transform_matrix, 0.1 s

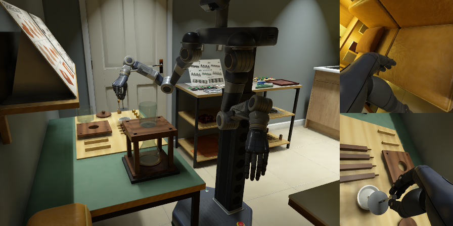R 455 -403 162, 0 0 -100, 75 66 0, 5, tips 15 36 124, 24 57 125, 7 56 125, -10 42 56, -22 42 51. L 223 480 86, 0 0 -100, -70 -72 0, 96, tips 15 12 123, 21 -106 124, 4 -106 125, -13 -107 122, -28 -104 102. Base. Camera 810 1046 547, -41 -86 -32, -90 43 0
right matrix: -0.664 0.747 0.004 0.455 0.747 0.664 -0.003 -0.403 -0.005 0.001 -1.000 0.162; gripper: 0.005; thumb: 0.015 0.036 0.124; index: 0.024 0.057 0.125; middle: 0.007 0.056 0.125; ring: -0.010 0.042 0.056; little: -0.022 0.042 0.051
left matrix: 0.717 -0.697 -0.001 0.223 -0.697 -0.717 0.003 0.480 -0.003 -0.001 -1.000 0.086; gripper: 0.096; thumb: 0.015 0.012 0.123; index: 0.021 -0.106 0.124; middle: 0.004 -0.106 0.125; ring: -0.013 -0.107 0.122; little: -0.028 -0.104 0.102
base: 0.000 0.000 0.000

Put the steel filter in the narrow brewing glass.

right matrix: -0.684 0.730 0.003 0.459 0.730 0.684 -0.002 -0.356 -0.004 0.001 -1.000 0.185; gripper: 0.000; thumb: 0.016 0.046 0.121; index: 0.023 0.052 0.124; middle: 0.006 0.052 0.123; ring: -0.010 0.043 0.055; little: -0.021 0.042 0.051
left matrix: 0.717 -0.697 -0.002 0.223 -0.697 -0.717 0.004 0.481 -0.004 -0.001 -1.000 0.087
